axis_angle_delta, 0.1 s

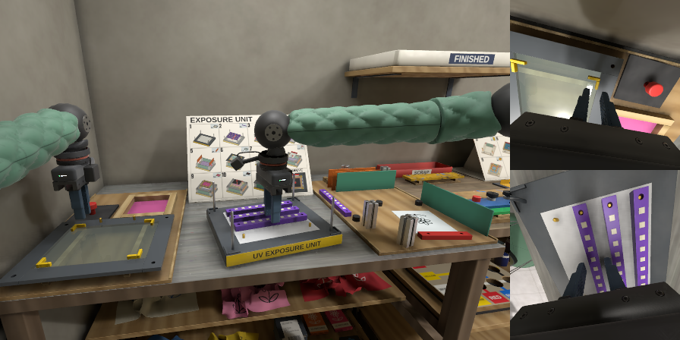R 712 -226 57, 0 0 -100, 97 -26 0, 34. L 949 162 74, 0 1 -100, 91 -41 0, 20. Base. Camera 213 161 353, 80 -54 -28, -56 -83 0

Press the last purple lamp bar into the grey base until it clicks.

right position: 0.1 -1.2 1.5; rotation: 0.02 0.03 1.00 3.4; gripper: 3.6
left position: 0.0 0.0 0.0
